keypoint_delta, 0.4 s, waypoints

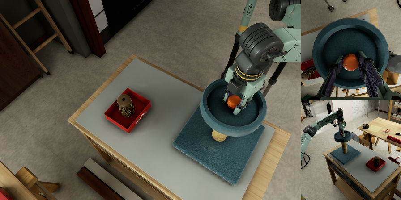R 213 619 368, 0 100 0, 60 0 -80, 39. Camera 922, -7 85 53, 100 8 0

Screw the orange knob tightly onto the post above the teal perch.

R500500499488500502512500500
